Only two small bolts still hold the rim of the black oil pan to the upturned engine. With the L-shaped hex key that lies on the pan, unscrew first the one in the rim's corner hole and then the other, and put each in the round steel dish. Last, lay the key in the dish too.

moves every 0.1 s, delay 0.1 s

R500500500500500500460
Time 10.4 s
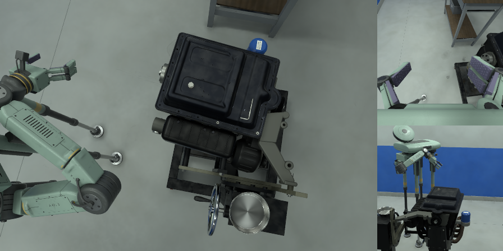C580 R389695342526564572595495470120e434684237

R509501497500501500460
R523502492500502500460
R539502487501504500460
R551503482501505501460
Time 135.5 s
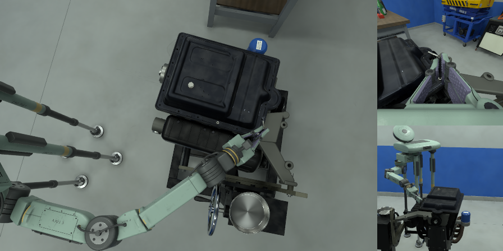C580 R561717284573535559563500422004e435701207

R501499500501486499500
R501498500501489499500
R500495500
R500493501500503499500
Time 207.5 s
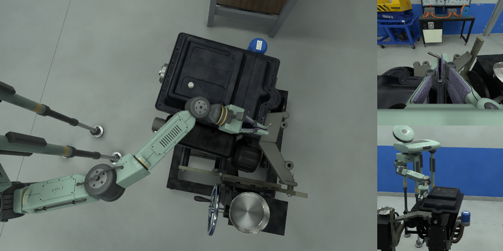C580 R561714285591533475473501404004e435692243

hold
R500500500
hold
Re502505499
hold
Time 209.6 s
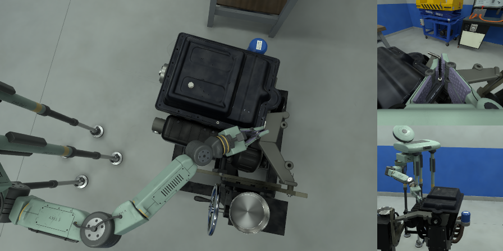C580 R560716284587532537539500408004e434692208

R500502500500485501500
R501501500500487500500
R501500500500488500500
R501500500500488500500
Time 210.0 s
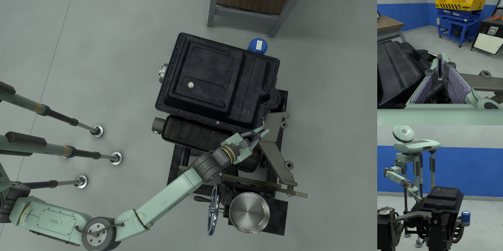C580 R561716284578533554557500418004e435700206

R501500500500487499500
R501500499500486499500
R500499500501489499500
R500496500
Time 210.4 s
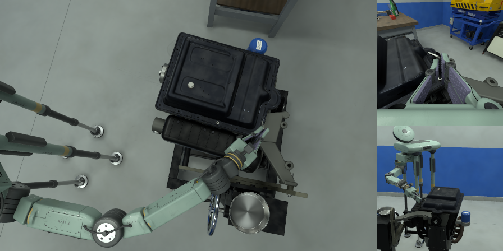C580 R561716283566533568572500430004e437710211

R500494501500502499500
R500493501500508500500
R500497501500512500500
R500500501500513500500
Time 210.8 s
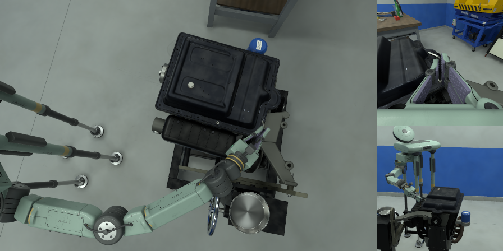C580 R561714284570532564568500426004e436706207

R499500501500512500500
R499500500500512500500
R499500500500512501500e495465506
R499500501500513501500e497477508
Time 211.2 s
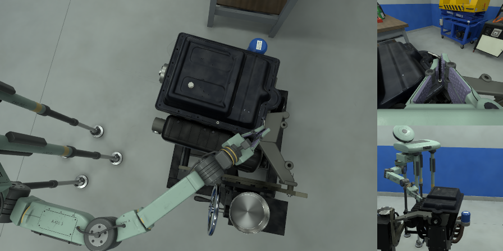C580 R561714284580532550553499415004e434692207

R499500501500514501500
R500500501501515500500e501498508
R501499501501514500500
R501499501500514500500
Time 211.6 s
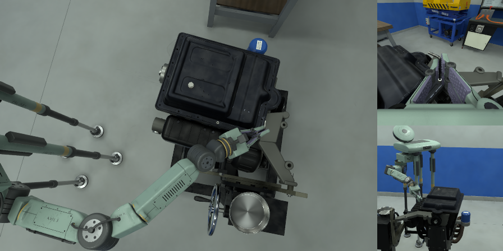C580 R560715284589532533535500406004e434689210

R500499500500514500500
R499499502500514500500
R500500501500515500500e501496522
R501501502500523500500
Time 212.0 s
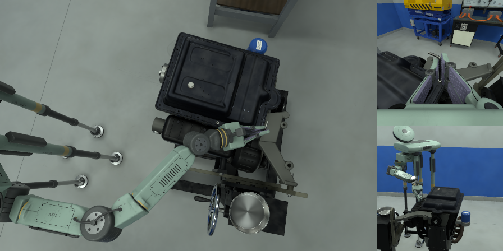C580 R560714285593533515516500401004e435689217

R501500502500533500500
R499500503500530500500
R498500502500519500500
R499501499500509500500
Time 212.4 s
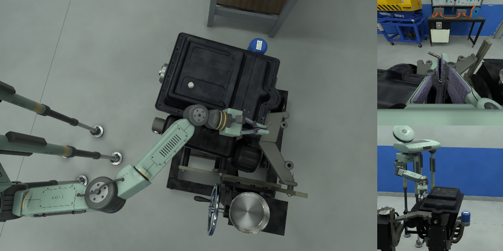C580 R561714285592532478477500403004e436693241

hold
hold
R500500500
hold
R500501500
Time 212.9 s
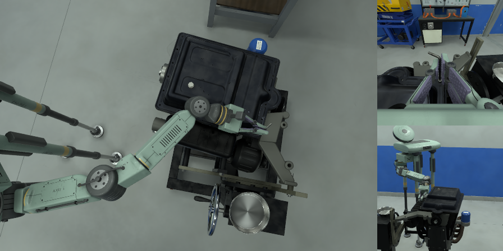C580 R560714286591532474473500404004e436694243

R500503500
R500504500500500499500
R500504500
R500504500
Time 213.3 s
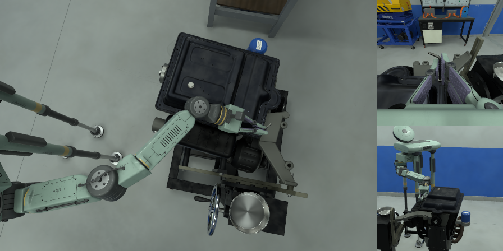C580 R560715286591531474473500404004e436694242

R501504500500498500500
R501504500500494500500
R501501499500490500500
R501501499500483500500
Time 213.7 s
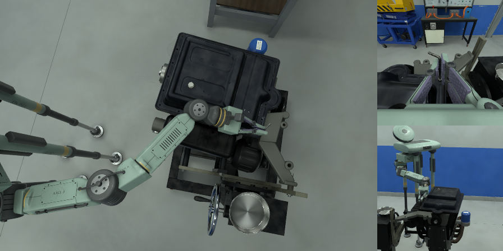C580 R560716285593531482481500402004e436693236

R501501498500476500500e499488449
R501501498500471500500
R500501498499469500500
R500501499499474500500
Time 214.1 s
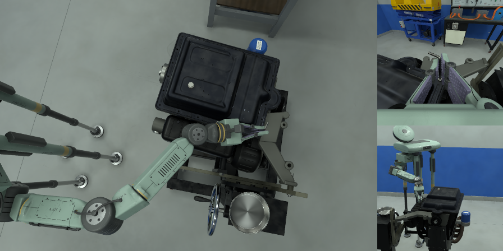C580 R560716285593532519520500402004e435689215

R500501499500481500500
R500502500499486500500
R499502500499486501500e498492496
R500502500499487501500e498496497
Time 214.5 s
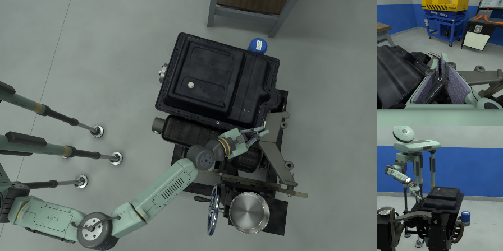C580 R560716284585532541543500410004e433688209

R500502499500489500500
R500501501500490500500
R500501501500490500500
R501500501500490500500
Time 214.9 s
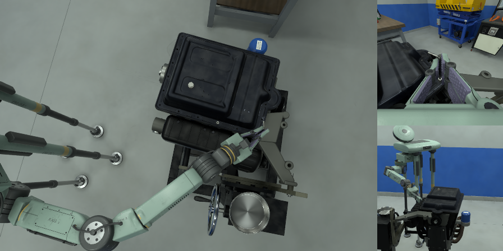C580 R561716284578532554557500418004e434696206

R501500500500490500500
R501500500500489500500
R501500499501488499500
R500499499501489499500
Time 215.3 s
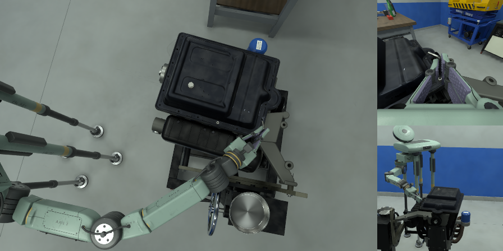C580 R561716284568532566569500428004e436708208

R500496500501494499500
R500494500500500500500
R500493501500507499500
R500497501500511500500e496488486
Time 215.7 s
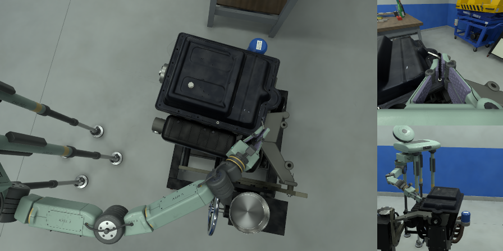C580 R561714284568532566570500428004e436707209

R499500501500512500500
R499500501500512500500
R499499500500512500500
R499500501500512501500e494463505
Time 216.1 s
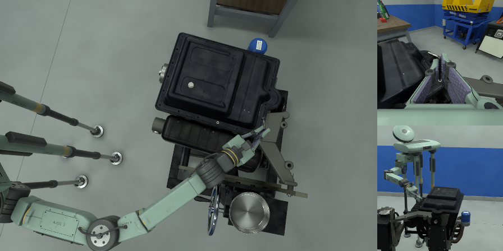C580 R561714284579531553556499417004e434696206

R499501501500512501500
R499501501500513501500
R500499500501513501500
R500499501501513500500
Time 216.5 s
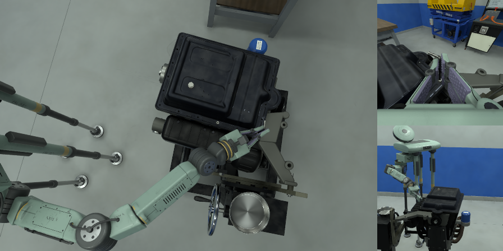C580 R560714284587532538541500409004e433687209

R501499501500514500500
R501499501500514500500
R500500501500513500500
R500501500500513500500e501495518
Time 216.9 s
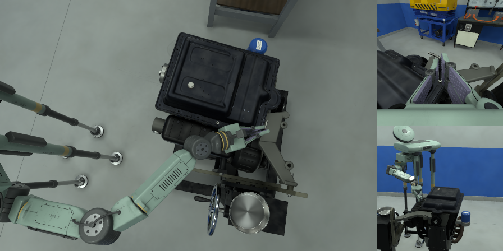C580 R560714285592532521522500402004e435689214

R500500501500515500500e500492524
R500499502500524500500
R501500502500534500500e501506570
R500501503500529500500
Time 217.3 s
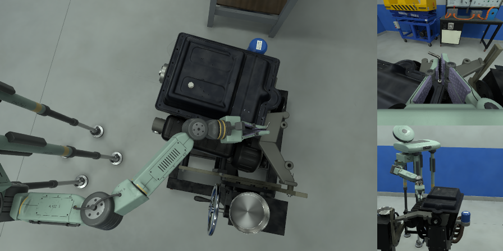C580 R561714285594532489488501401004e436689232

R498499503499517500500
R499501499500508500500
hold
hold
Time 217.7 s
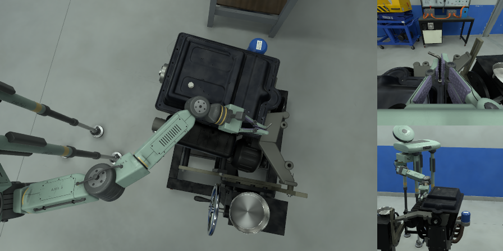C580 R561714285591532474473500404004e435692243

hold
R500500500
hold
Re502505499
Re503510497
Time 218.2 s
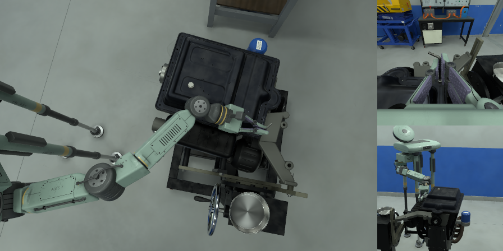C580 R560714286591532474473500404004e435692243

R500501499
R500502499
R499504500499500500500
R500505500
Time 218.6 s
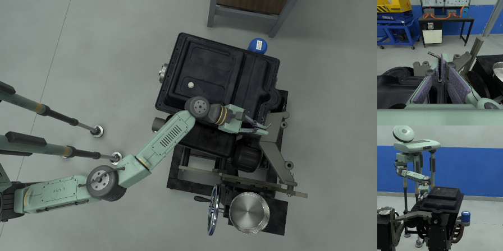C580 R560715285591532474473500404004e436694242

R500504500
R500504500500499500500
R501503500500496500500
R500501499500492500500
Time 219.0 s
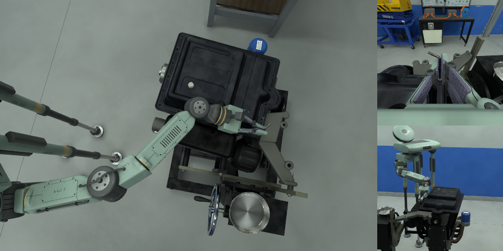C580 R560716286592532476475500403004e436694240

R501501499500485500500
R501501498500478500500
R501501498500473500500
R500501498500470500500e497502447
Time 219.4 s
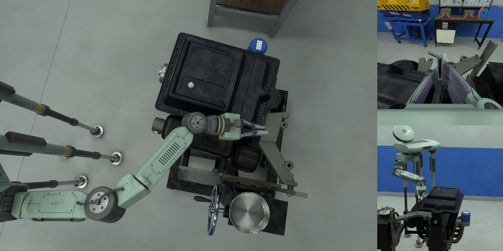C580 R560716285595532504504500400004e436691221

R500501498500471500500
R500501499499478500500
R500501500499482500500
R499502500499483501500e498499490
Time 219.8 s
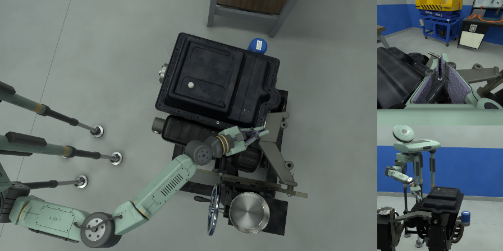C580 R560716284588532536538500408004e434691208

R500502499499485501500e499506492
R500501499500487500500
R500501500500488500500
R501500500500488500500
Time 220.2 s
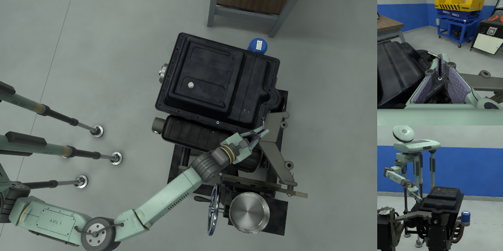C580 R560716284579532553556500417004e434697205

R501500500500488500500
R501500499500487499500
R501500499500486499500
R500498500501490499500
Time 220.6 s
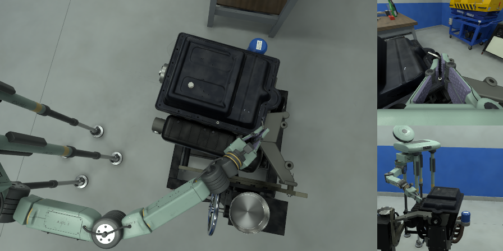C580 R561716283567532567571500429004e436709209

R500495500
R500494501500504500500
R500493501500510500500
R499498501500512500500
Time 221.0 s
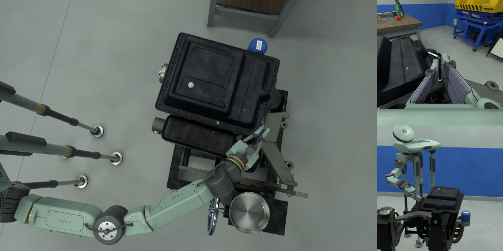C580 R561714284569532565568500427004e436707208

R499500501500512500500
R499500501500512500500
R499499500500512500500
R499500500500512500500e495465507
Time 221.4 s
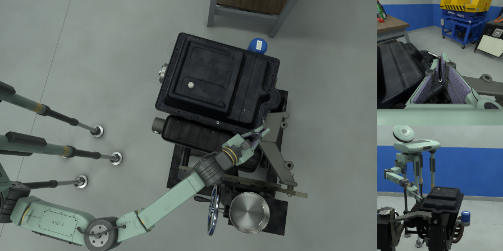C580 R560714284580531552555500416004e434694206

R499501501500512501500
R500500501500513501500
R501499500500514500500
R500499502501514500500
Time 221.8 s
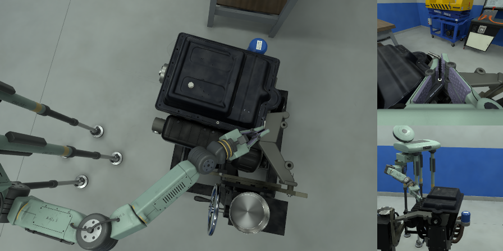C580 R560714284588532536538499408004e434688209

R500499501501514500500
R500499501500514500500e502500514
R500499501500513500500e501494518
R500500501500513500500e500491521
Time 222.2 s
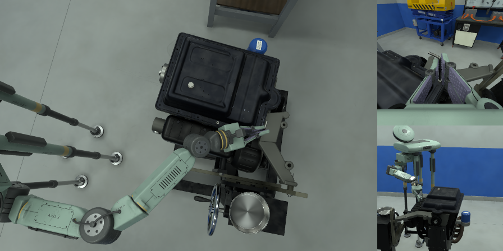C580 R560714285593532518519500402004e435689215

R501501501500520500500
R501501502500531500500e503503562
R500500503500532500500
R498498503499522500500
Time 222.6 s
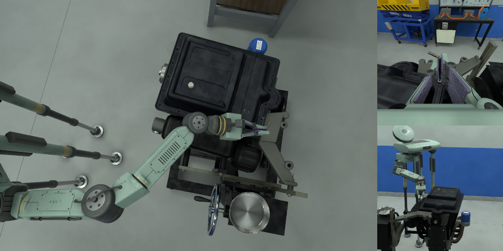C580 R561714285593532483482500402004e436689236

R499501500499511500500
hold
R500501500500501500500
hold
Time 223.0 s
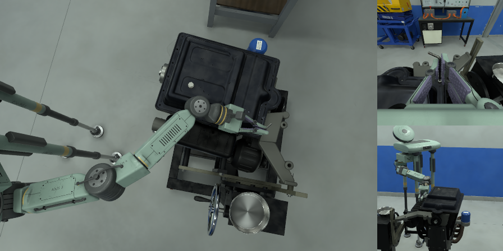C580 R560714285591531474473500404004e435692243

hold
R500500501
hold
Re502507498
R500501499
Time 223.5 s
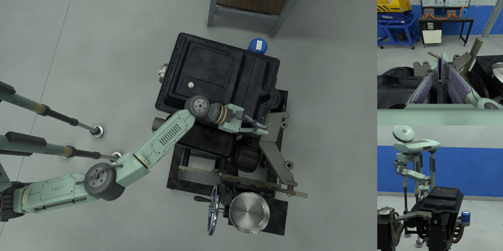C580 R560714286591532474473500404004e435693243

R500503499e502507496
R500503500
R500504500
R500503500
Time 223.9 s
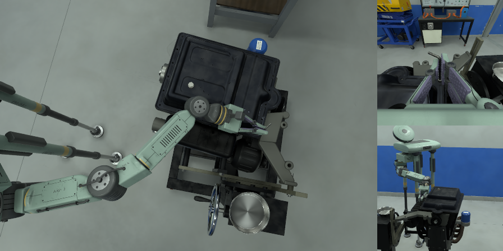C580 R560715286591532474473500404004e436695242

R500504500501499500500
R501504500501497500500
R501501499500493500500
R501501499500488500500
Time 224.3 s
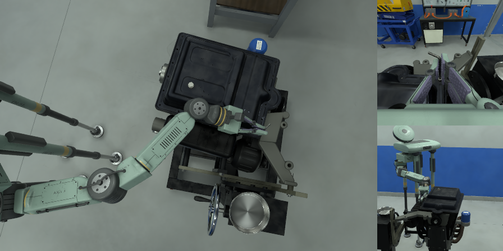C580 R560716285592532479477500403004e436694238

R501501499500480500500
R501501498500474500500
R500502498500471500500
R500502499500471500500
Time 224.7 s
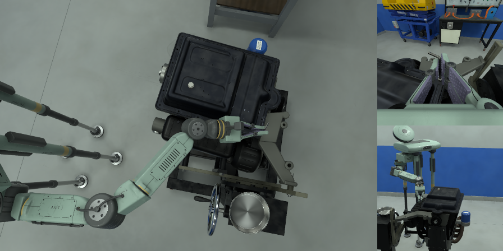C580 R560716285594532511512501401004e436692217

R500501499499475500500
R500502500499480500500
R500502500499482500500e498501488
R500502500500484500500e499507491
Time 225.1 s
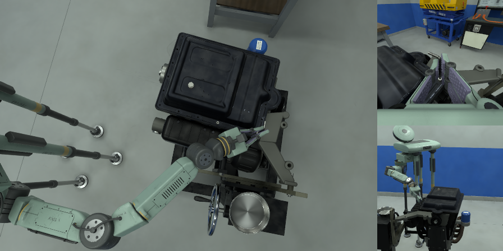C580 R560716284586532540543500410004e434692207

R500501500500486500500
R500501500500488500500
R501500500500488500500
R501500500500487500500
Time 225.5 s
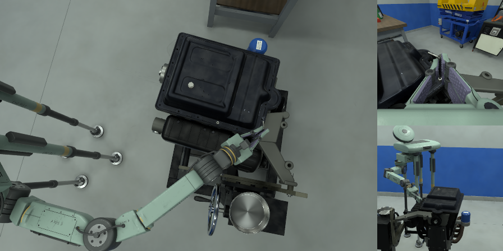C580 R561716284577532556559500419004e435700205

R501500500500486500500
R500500500501486499500
R500498500501490499500
R500495500
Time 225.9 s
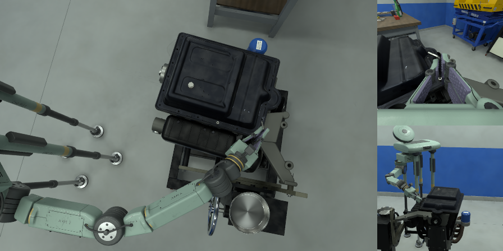C580 R561716283565532569573500431004e437710211

R500494501500503500500
R500494501500509500500
R500499501500512500500
R499500500500513500500
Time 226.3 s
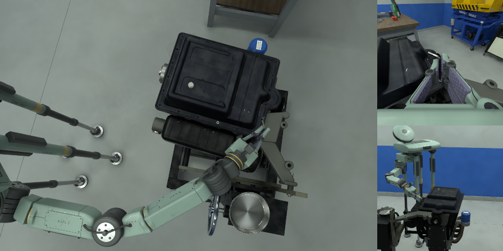C580 R561714284572532562565500424004e436705207

R498499501500513500500
R499499500500512500500e495464501
R499500501500512501500e495467507
R499501501500513501500
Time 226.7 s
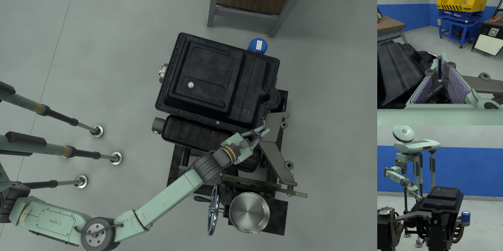C580 R560714284582532548551500414004e434691207

R500500501500514500500
R501499500501514500500
R501499501501514500500
R500499501500514500500
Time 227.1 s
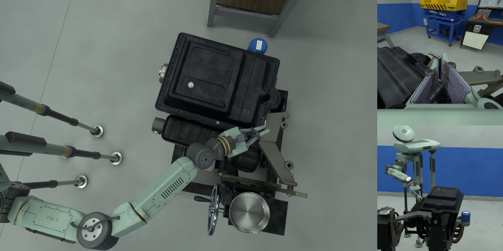C580 R560714284589532531533500406004e434689210

R500499501500514500500
R500500501500514500500e501495519
R500501500500515500500e500490524
R500499502500523500500
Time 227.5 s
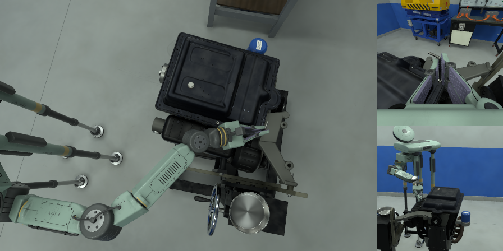C580 R560714285594532512512500401004e435688218

R501500502500533500500e502506568
R500501503500529500500
R498499503499518500500
R499500499500509500500
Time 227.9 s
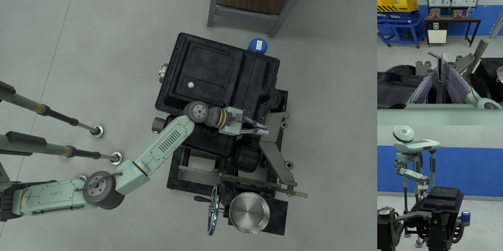C580 R560714285592532477475500403004e435691241

hold
R500501500
hold
hold
R500500500
